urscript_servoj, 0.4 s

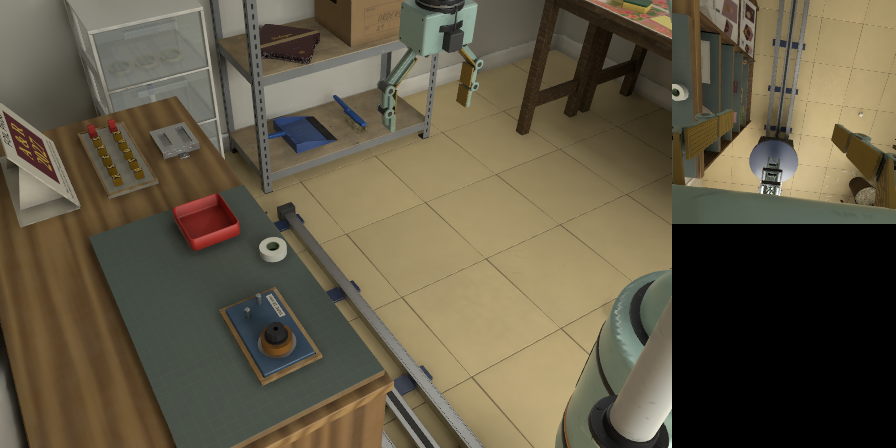R joints 1 32 118 0 30 -1, 685 -8 229, 0 0 -100, 0 -100 0, 176. Torso joints 214. Camera -187 709 921, 65 -37 -67, -50 -87 0
servoj([0.0128, 0.5538, 2.0626, -0.0001, 0.5252, -0.0128])
rq_move(0)
set_torso([0.214])

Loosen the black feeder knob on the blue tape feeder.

servoj([-0.0050, 0.5518, 2.0781, -0.0005, 0.5115, 0.0310])
rq_move(58)
